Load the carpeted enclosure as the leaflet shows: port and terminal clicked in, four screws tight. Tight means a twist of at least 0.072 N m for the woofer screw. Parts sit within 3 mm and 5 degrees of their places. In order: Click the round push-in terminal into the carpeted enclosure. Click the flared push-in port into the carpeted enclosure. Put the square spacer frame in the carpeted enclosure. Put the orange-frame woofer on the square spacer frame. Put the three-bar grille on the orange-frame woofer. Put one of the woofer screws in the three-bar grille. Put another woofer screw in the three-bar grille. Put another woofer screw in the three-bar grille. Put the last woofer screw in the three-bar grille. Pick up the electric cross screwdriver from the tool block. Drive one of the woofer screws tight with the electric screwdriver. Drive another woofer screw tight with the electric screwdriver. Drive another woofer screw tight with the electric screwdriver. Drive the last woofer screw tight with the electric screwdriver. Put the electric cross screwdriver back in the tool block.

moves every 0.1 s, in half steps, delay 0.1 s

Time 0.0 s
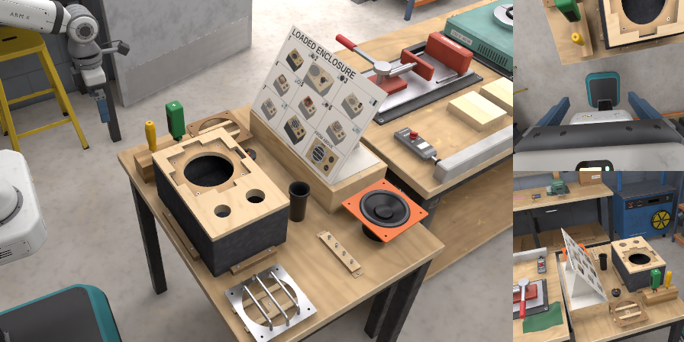C545 R404703511501600501545500411110e333609465

hold
B500500497
B501500491
B502500480
B502500466
R501500499 B503500453
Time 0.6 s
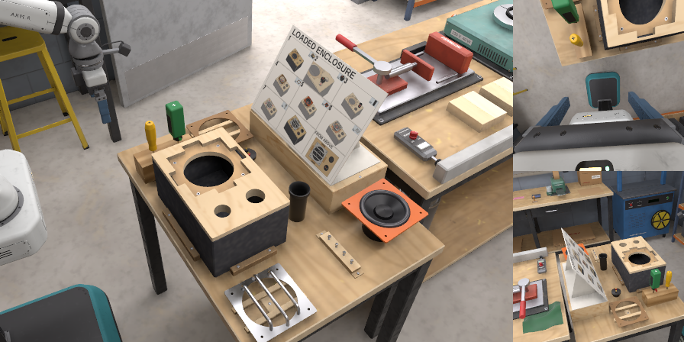C545 R406702510501600501543500410110e333609465

B503500442
R501500499 B504499429
B505499418
B506499406
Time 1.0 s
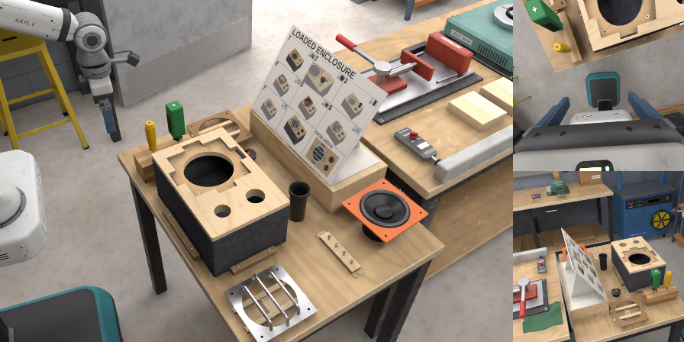C545 R412702501501600501533500406110e335609464

R501500499 B506499396
B506499389
R497500500 B507498383
R503500497500502500500 B508496382
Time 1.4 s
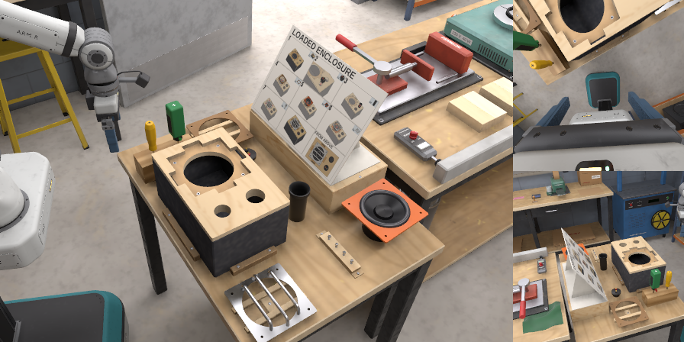C545 R420702483501600500513500401110e337609463

B506499382
B506499379
R493498504 B509493388
B508495395
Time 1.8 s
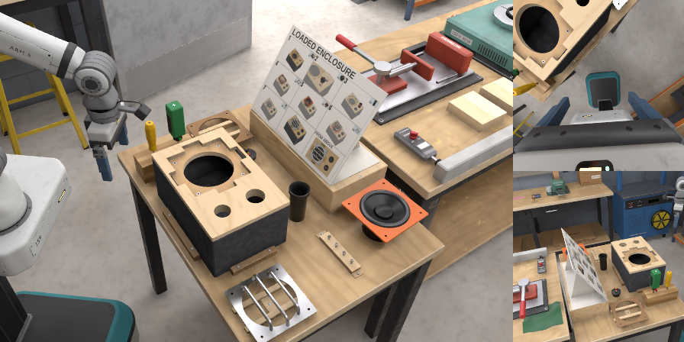C545 R425702457501600500485500401110e341609460

B504499401
B507494410
R504502490 B506492421
B503495426
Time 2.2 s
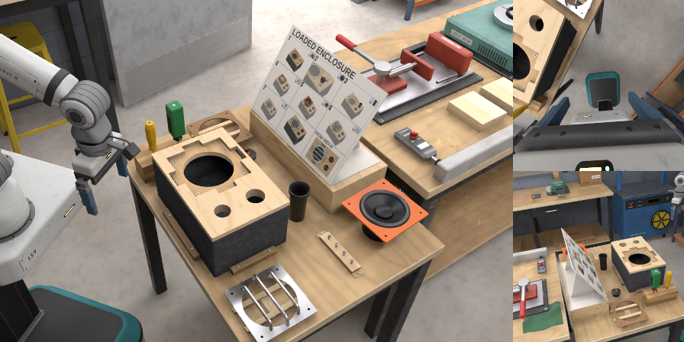C545 R426703433501600500463500407110e343609457

B502494430
B504490446
R504504487 B501492453
R500498508500498500500 B500492459
